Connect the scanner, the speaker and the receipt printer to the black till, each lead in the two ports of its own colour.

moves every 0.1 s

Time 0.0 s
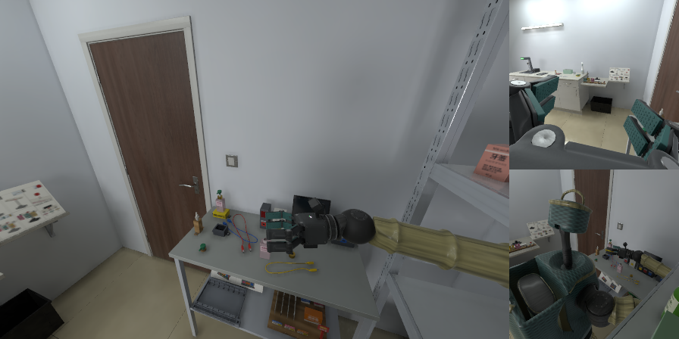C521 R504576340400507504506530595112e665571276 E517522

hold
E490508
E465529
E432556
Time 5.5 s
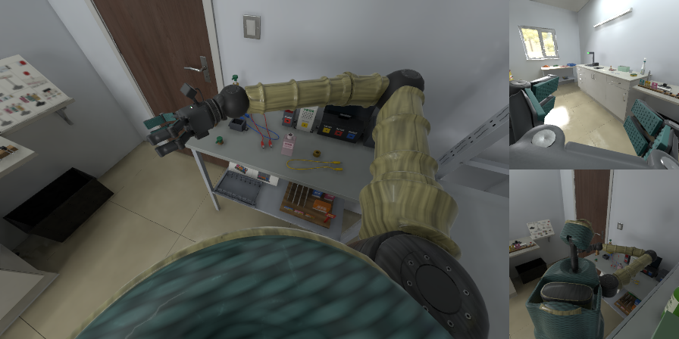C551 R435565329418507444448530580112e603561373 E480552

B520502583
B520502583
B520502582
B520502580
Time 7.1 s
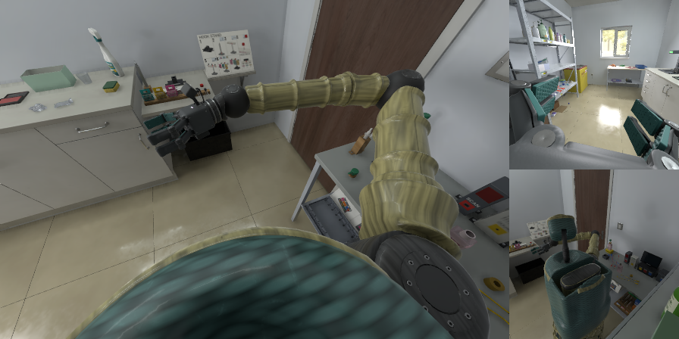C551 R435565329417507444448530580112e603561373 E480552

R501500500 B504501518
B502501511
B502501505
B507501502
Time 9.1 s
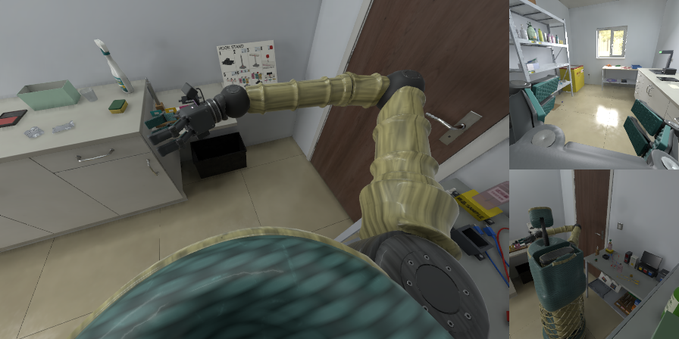C551 R436565329418507444448530580112e603561373 E480552

B499499495
B499499487
B500499480
R501500501 B500499473
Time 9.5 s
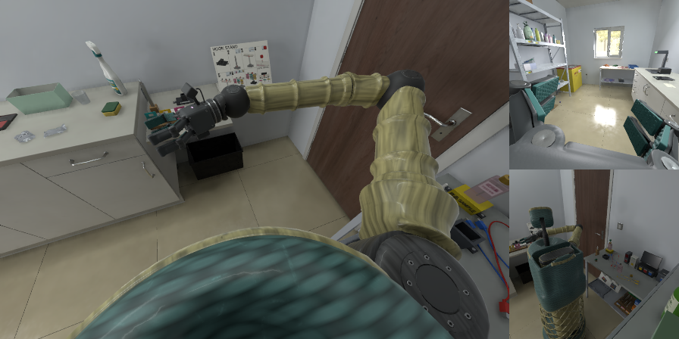C551 R436565329417507444448530580112e603561373 E480552

B499499467
B499499460
B500499454
B500499449
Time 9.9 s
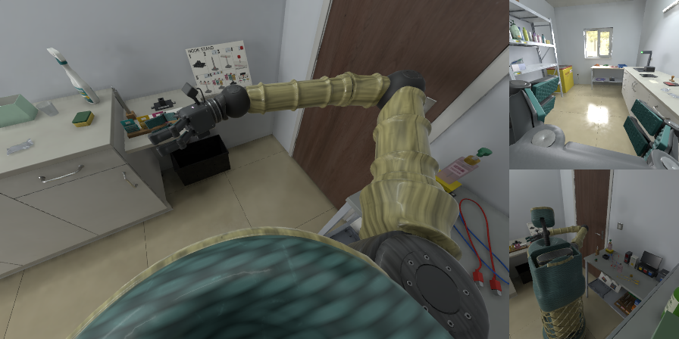C551 R436565329417507444448530580112e604561373 E480552

R500500500 B500499444
B500499439
B500499433
R500500500 B500499430
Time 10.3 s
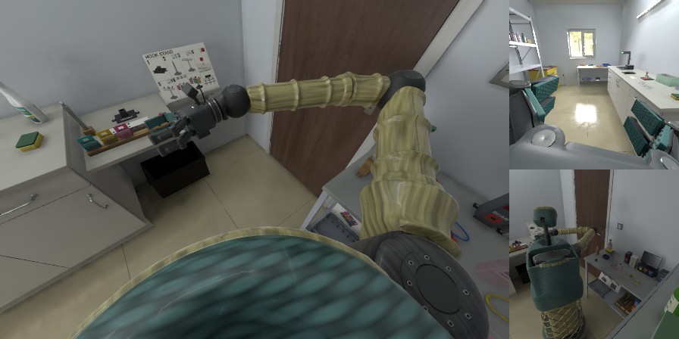C551 R436565329417507444448530580112e604561373 E480552

B500499427
R500500500 B500499423
B500499420
B500499418
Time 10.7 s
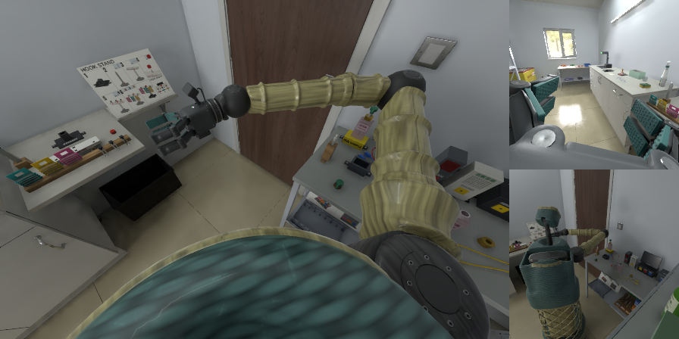C551 R436565330417507444448530580112e604561373 E480552

B499499417
B499499416
B500499415
B500499415
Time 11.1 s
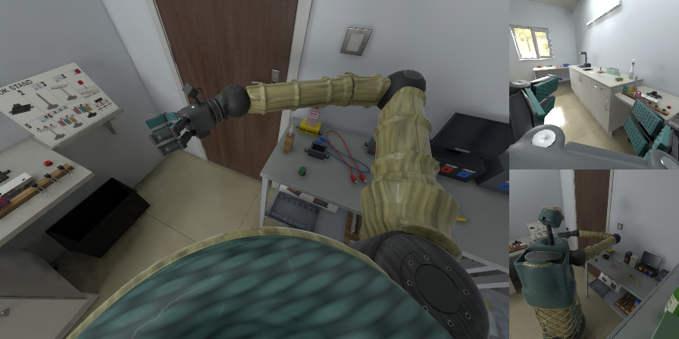C551 R436565330417507444448530580112e604561373 E480552

R500500500 B499499416
B499499417
B499498418
B499498419
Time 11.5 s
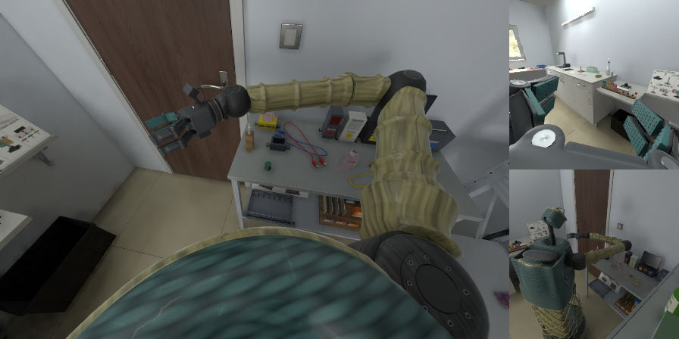C551 R436565330417507444448530580112e604561373 E480552

B499498422
B499498426
B499498429
B499498433
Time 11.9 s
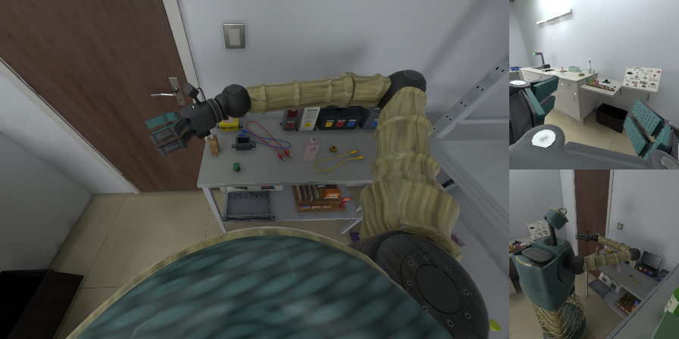C551 R436565330417507444448530580112e604561373 E480552

B499498437
R499500499 B499498442
B499498447
B499498453
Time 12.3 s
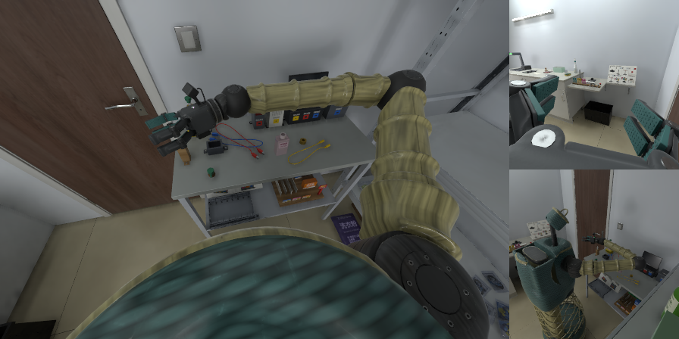C551 R436565329417507444448530580112e604561373 E480552

B499498458
B499498464
B499498471
R498500499 B499498476
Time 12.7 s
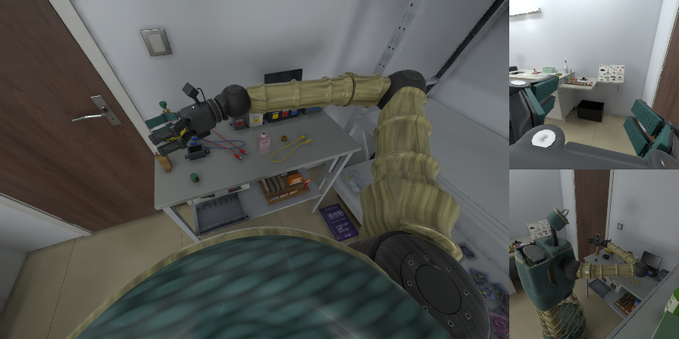C551 R436565329417507444448530580112e604561373 E480552

B499498482
B499498490
hold
hold
